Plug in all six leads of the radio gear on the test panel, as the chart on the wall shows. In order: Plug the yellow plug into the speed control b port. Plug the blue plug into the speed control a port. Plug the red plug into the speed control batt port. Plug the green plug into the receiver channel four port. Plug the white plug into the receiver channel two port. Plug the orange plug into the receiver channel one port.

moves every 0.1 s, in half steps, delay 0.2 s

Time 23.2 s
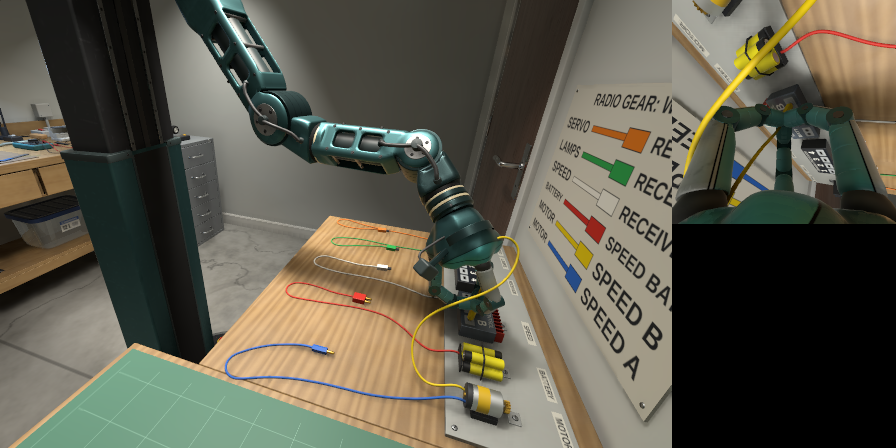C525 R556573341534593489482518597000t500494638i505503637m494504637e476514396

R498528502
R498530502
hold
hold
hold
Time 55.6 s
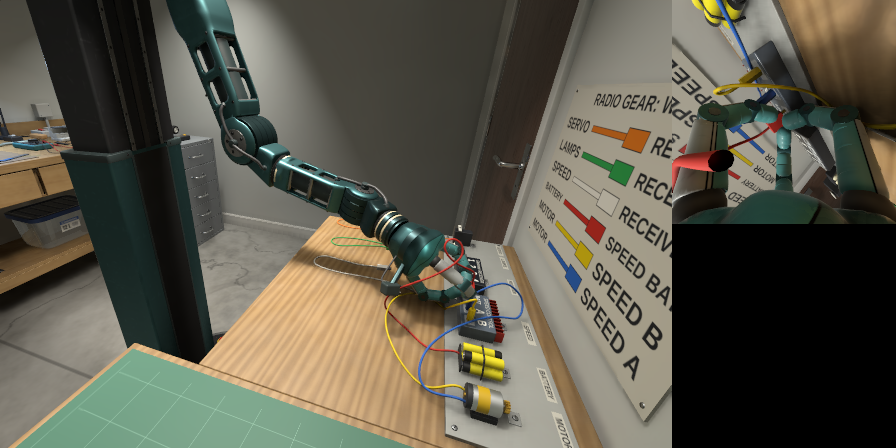C525 R559577355577560478495540592012t500483639i506504633m484509640e457526409

hold
hold
Rm513493492
hold
hold
R502502498500500500500
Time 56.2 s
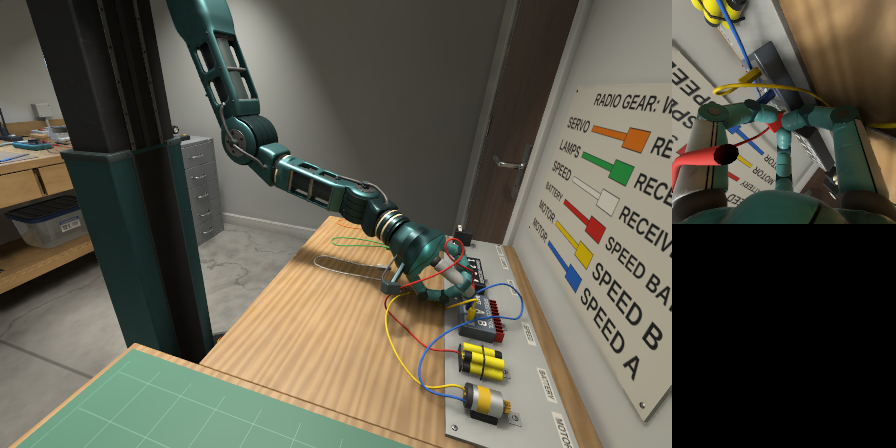C525 R558577355576561478495540592012t500483639i506503633m484509640e458526409

hold
hold
hold
R500500500500500500500
hold
hold
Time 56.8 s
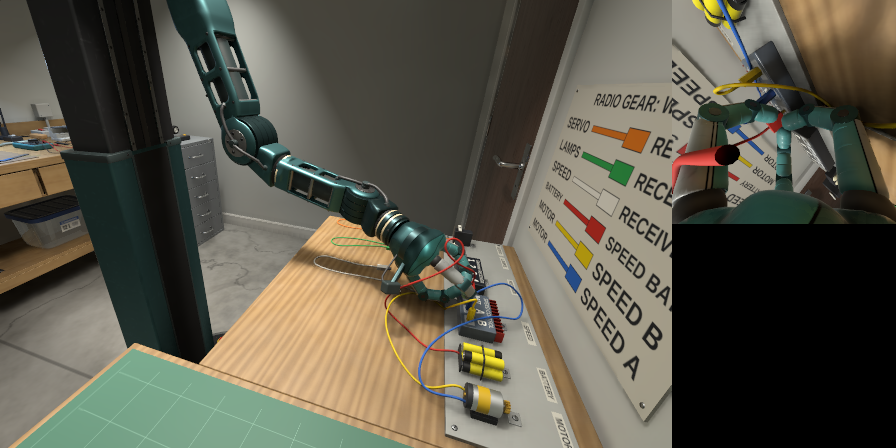C525 R559577355576561478495540591012t500483639i506503633m484509640e457527409

hold
hold
Rt500508494i501500500m511493492
Rt500503496i505503502m506496494
Rt500498498i510506504m500500496
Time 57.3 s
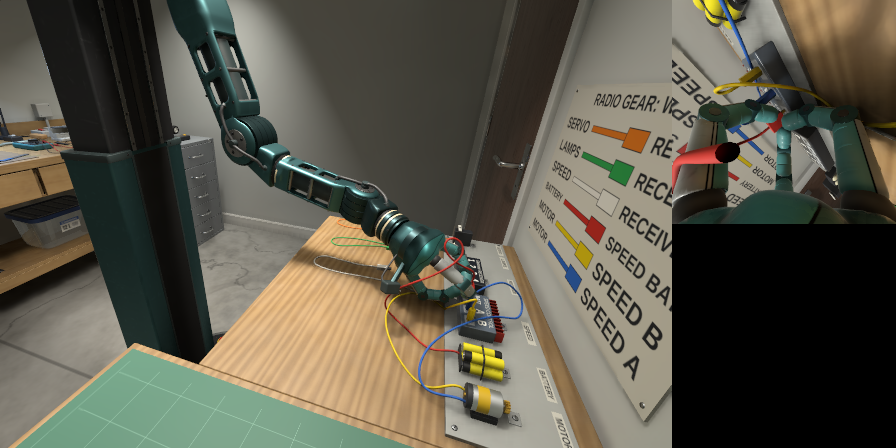C525 R558577355576561477495540591012t500483639i506503632m484509640e457527409

Rt500496499i511506504m498501497
Rt500496499m498501498
Rt500496499
Ri502501500
hold
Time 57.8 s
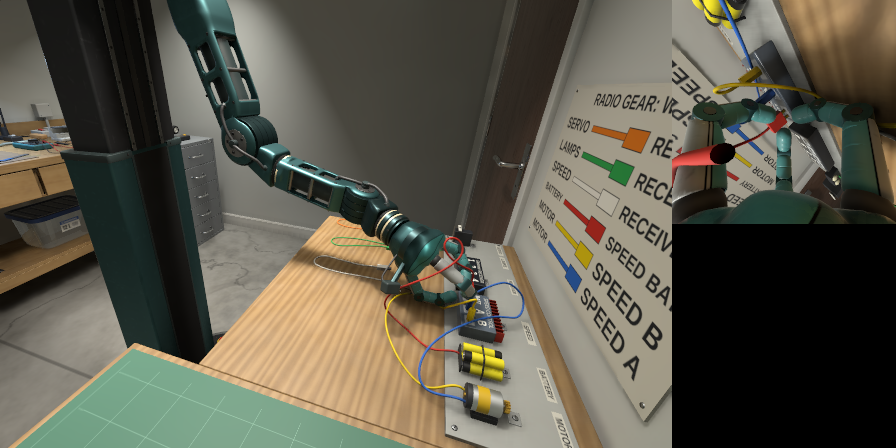C525 R559577355576561477495540591023t500480636i517510637m482510637e457527409

R502496498501504504500t500498501
R502490498499510512500
R504486499503514525500
R506484499510512539500t500499501
R510484500516508547500
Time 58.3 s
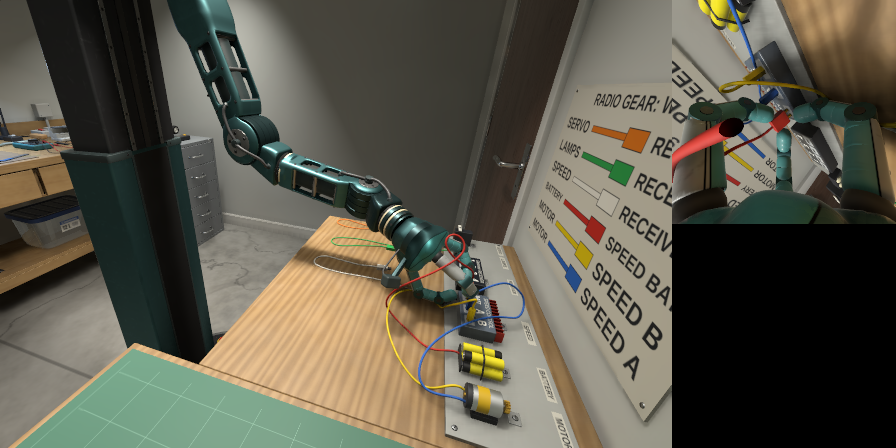C525 R559576355571565474497540592026t500478636i518510636m482511637e458526410

R510486500518504549500t500500501
R508486500519498545500
R506486499520488539500
R504490499515488526500t500505500i496497500m504497500
R502496498508494512500
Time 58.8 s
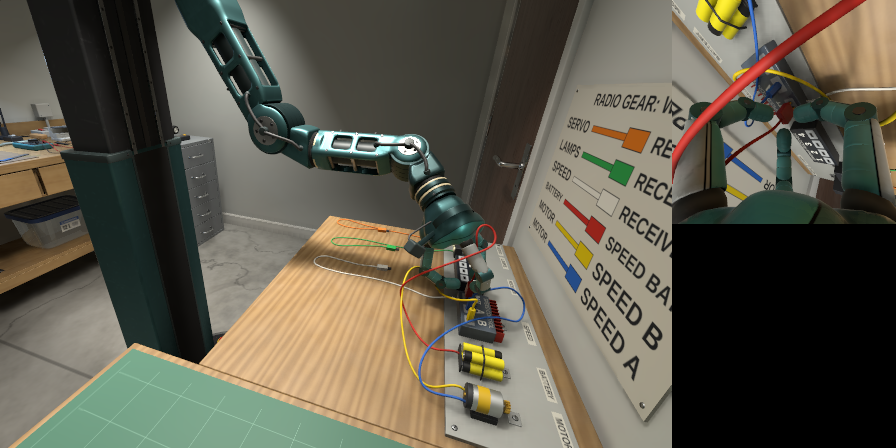C525 R560573355537592485486521597026t500478637i518510636m481511637e475517404

Rt500505500i496497500m504497500
Rt500504500i496497500m505497500
Rt500504500i496497500
Rt500504500i496497500m505497500
Rt500505500i495497500m505497500
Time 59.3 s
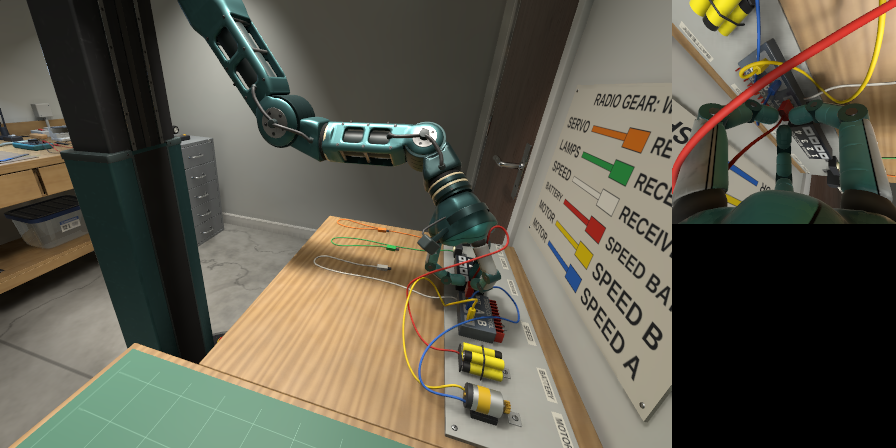C525 R560572355532594489482517597012t500485637i512507637m488507637e477515403

Rt500505500i495497500m505497500
Rt500505500i495497500m505497500
Rt500505499i495497499m505497499
Rt500504499i495497499m506497499
Rt500501499i494497499m506496499
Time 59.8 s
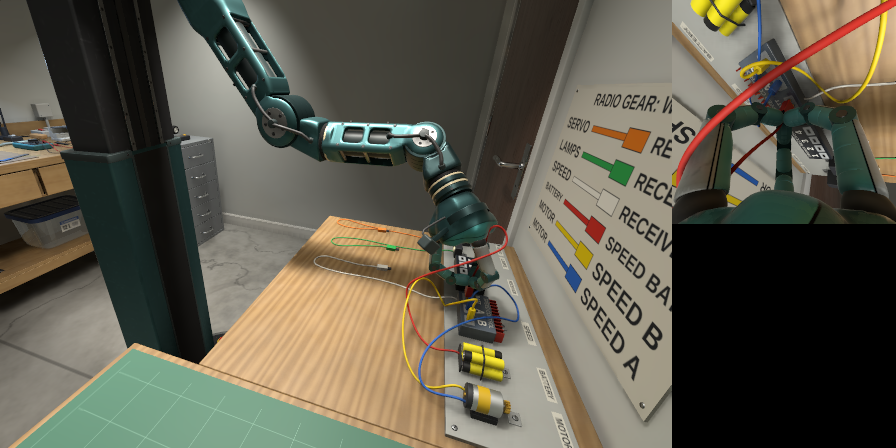C525 R560572355532594489482517597001t500490638i507504638m493504638e477515403

Rt500504497i495497496m505497496
Rt500509494i490494491m510494491
Rt500513491i486492487m515491486
Rt500512491i486492487m515491486
hold
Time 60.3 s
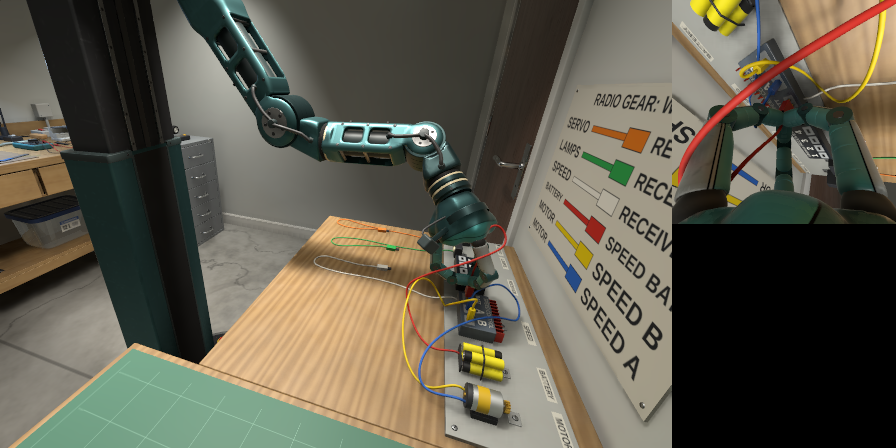C525 R560572355532594489482517597000t500492637i505503638m494504638e477515403

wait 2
R500502500
R500504500
R498506500
R498510500
R498514500
R498518500
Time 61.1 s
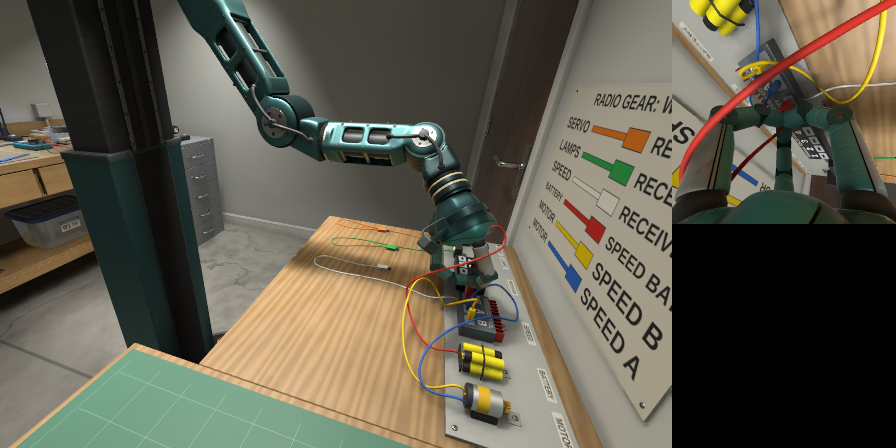C525 R560572355533594489482517597000t500493637i505503637m494503638e477516403

R498520502
R498524502
R498526502
R496528499
R496528499
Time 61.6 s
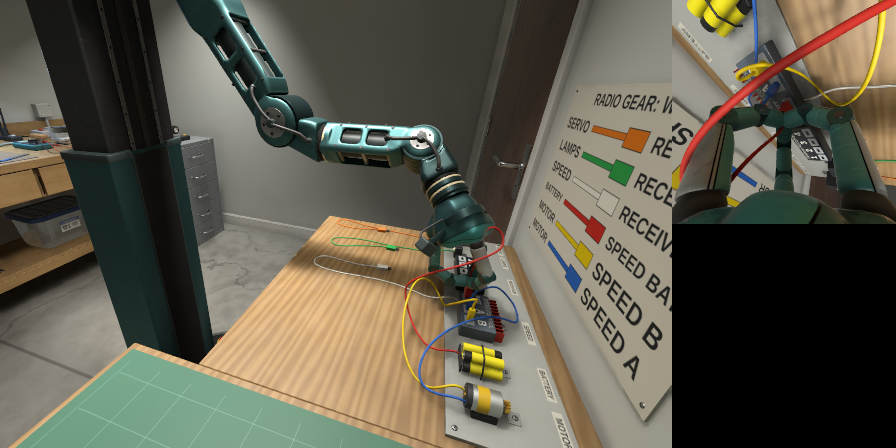C525 R560573355533594489482518597000t500493636i505503636m494503637e477516403

R494526499
hold
R494526499
Rt500510493
hold
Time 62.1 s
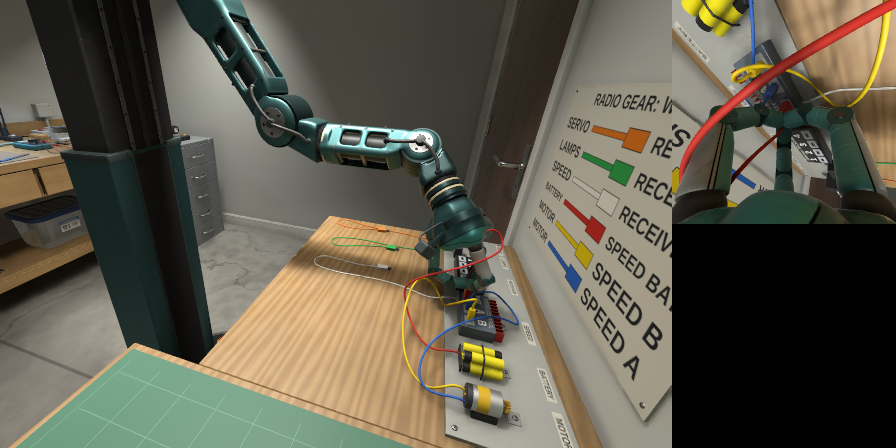C525 R560574355534593489482518597000t500493636i505503636m494503637e477516403

R496516499
R500500498
R503494497t500508494i488493491m512493490
R503494497t500500497i498499496m503498495
Rt500492500i507504499m493504499
Rt500489501i510506500m491505500
R500496500t500490501i511506501m491505500
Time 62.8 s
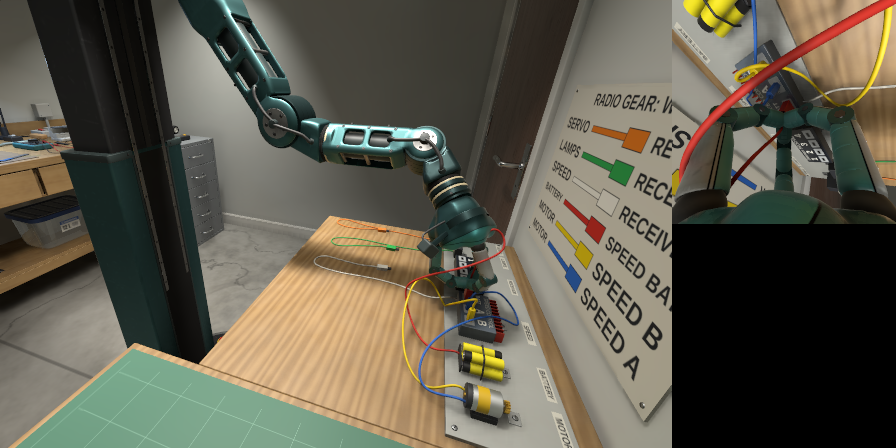C525 R560574355532594489482517597001t500491635i507504635m492504636e477516403

Rt500493500i506503501
Rt500496500m498501500
hold
R493498503
R482492506
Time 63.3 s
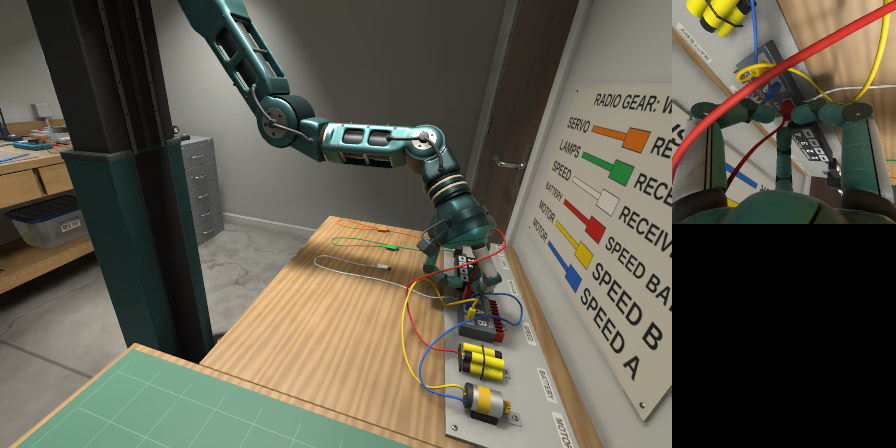C525 R560573355532594489482517597021t500480636i516509636m484509636e477515403

R463484520502500498500t500500501
R444478539505502495500
R435476551518514482500t500503499i498499499m502499499
R434478555539528462500t500501499i500500501m500500501
R443484551555540449500t500502499
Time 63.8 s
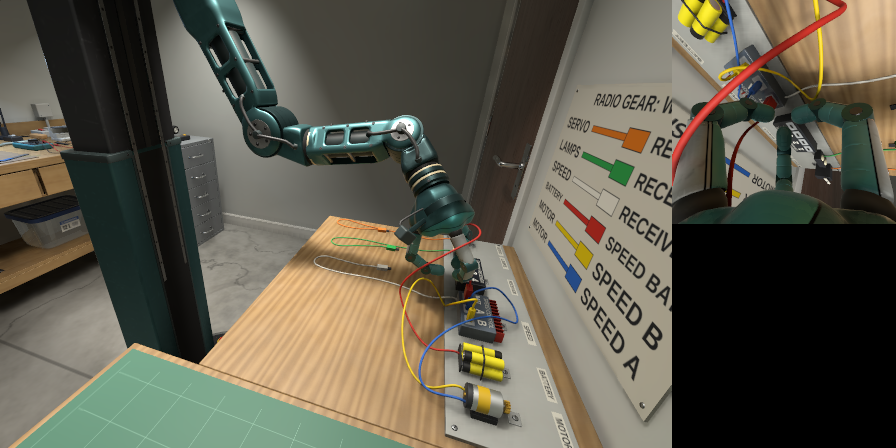C525 R550569362538592493487513598021t500480637i516509636m485509636e464524408

R453488545561546446500t500501500m499500500
R462490541565548449500
R464492541566548451500
R465492545567548456500
R467490548569550458500i500500499
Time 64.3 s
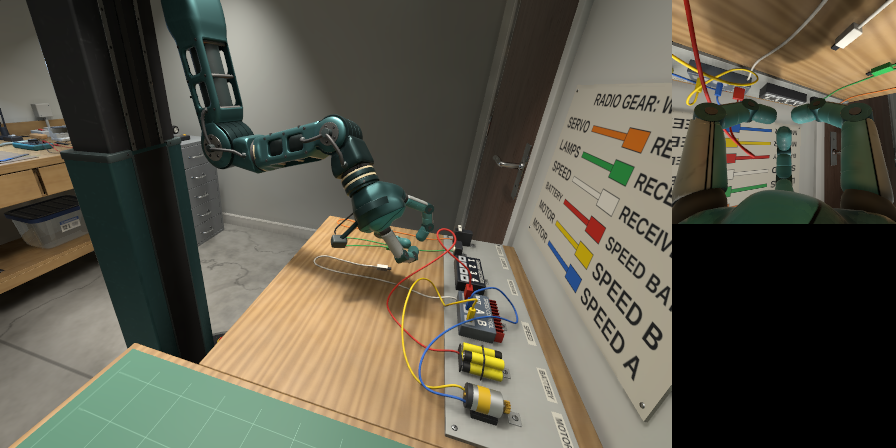C525 R539564375577562512521458588020t500482636i516509637m484509636e441531416

R469488548570550462500
R468488550571550467500
R472488551574550472500
R474488552577550476500
R476488550578548481500
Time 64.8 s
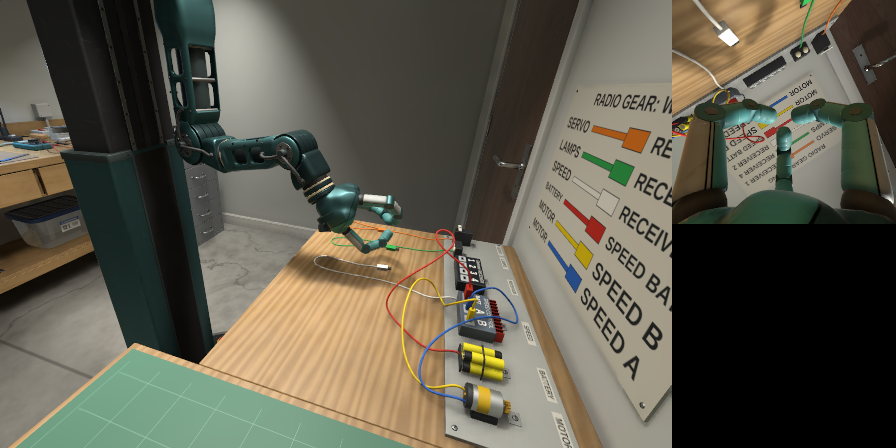C525 R531561387595531501528412538020t500482636i516509636m484509636e426532424

R478486550579548485500
R481486549580548489500
R484488546583546496500
R486490544584542500500
R488492544583540506500
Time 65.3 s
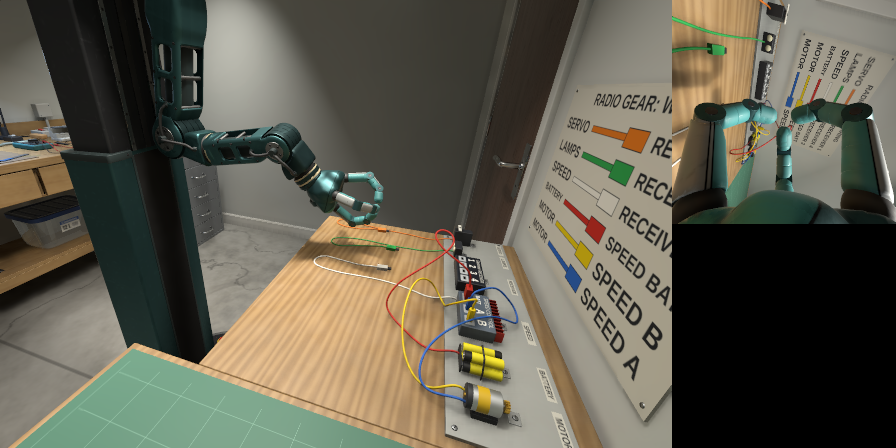C525 R525556400593527474512413452020t500482636i516509636m484509636e411529428

R493498541572534508500
R500506537557526509500
R506514526538516506500
R511520513518506502500
R512516503
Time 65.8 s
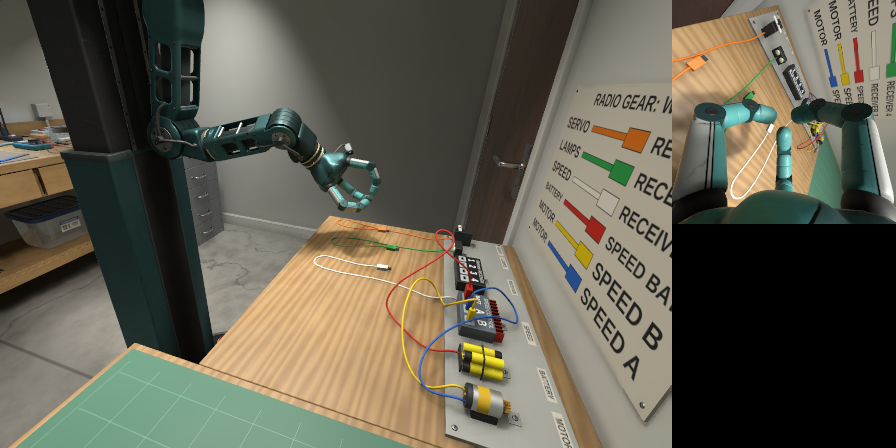C525 R523557410582549471497453412020t500482636i516509636m484509636e411529426

R506508499
hold
hold
Rt500499501i501500501m499500501
Rt500491508i508505508m492505508
Rt500470517i526515517m474515517
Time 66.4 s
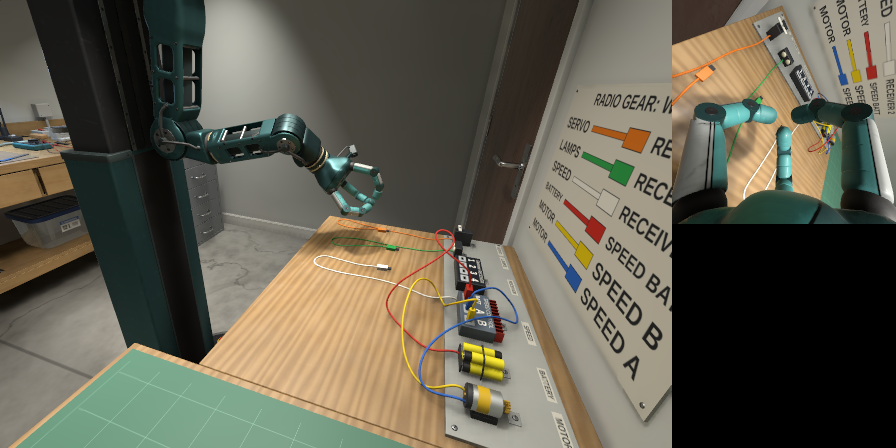C525 R525560411582550472496457410020t500482636i516509636m484509636e413530425

Rt500448516i544525516m456525516
Rt500449507i543525508m457525508
Ri533519499m467519499
Rt500484497i517510497m483510497
hold
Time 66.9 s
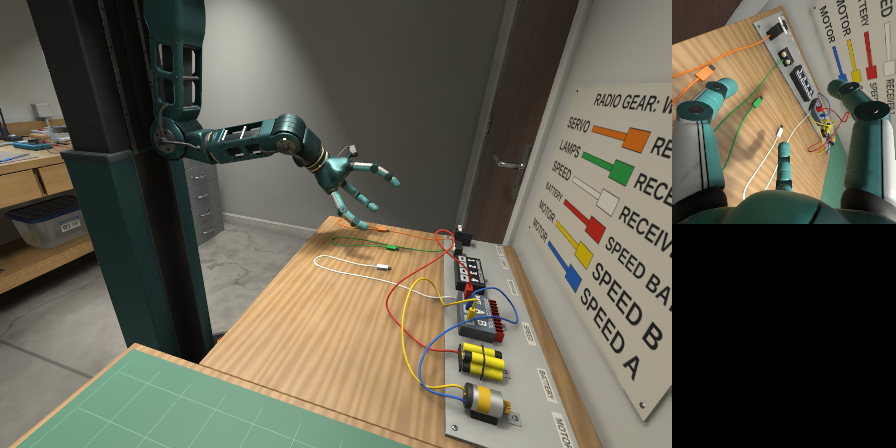C525 R525560411582550472496457410136t500422654i566538654m434538654e413530425

Rt500495499
hold
Rt500514500i495497500m505497500
Rt500515500i490494500m510494500
Ri490494500m510494500
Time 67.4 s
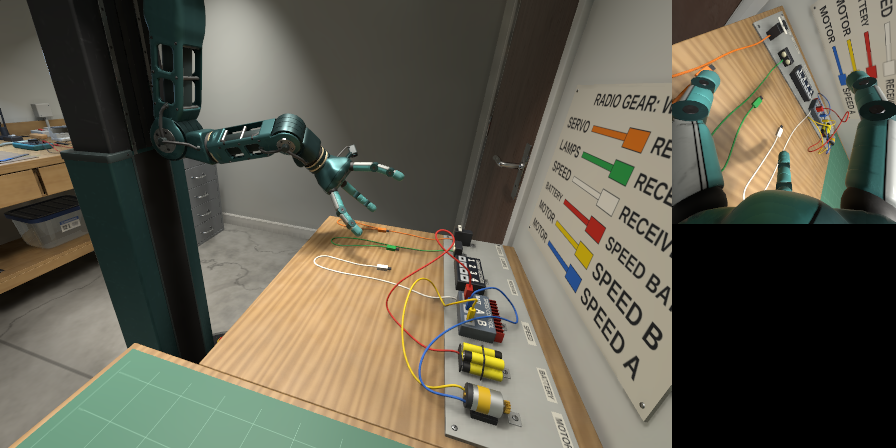C525 R525560411582550472496457410148t500418653i571541653m429541653e413530425

Rt500506500i490494500m510495500
Rt500505500i490494500m510494500
Rt500505500i490494500m510494500
Rt500505500i490494500m510494500
Rt500506500i490494500m510494500
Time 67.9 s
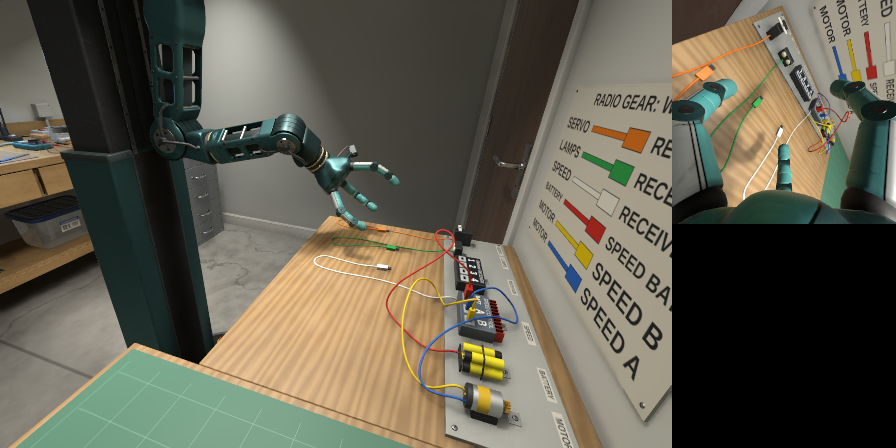C525 R525560411582550472496457410111t500434653i554531653m446531653e413530425

Rt500508500i490494500m510494500
Rt500508500i490494500m510494500
Rt500509500i490494500m510494500
Rt500509500i490494500m510494500
Rt500508500i489494500m511494500
